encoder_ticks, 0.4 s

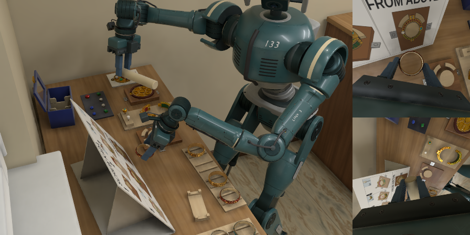R joints 92 61 -66 107 -88 105 -53, 455 -294 273, 21 4 -98, -97 -14 -21, 29. L joints 51 0 -56 84 -143 79 15, 511 -122 65, 34 -42 -84, -74 -68 4, 63. Torso joints 339. Base. Camera 1187 724 1007, -56 -58 -60, -72 70 -1
3096,2742,1302,3262,1045,3240,1445,29,2627,2045,1406,2999,425,2949,2221,63,339,0,0,2048

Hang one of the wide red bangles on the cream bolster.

3097,2742,1301,3266,1040,3240,1447,0,2550,2137,1460,3167,467,2818,2167,52,338,0,0,2048
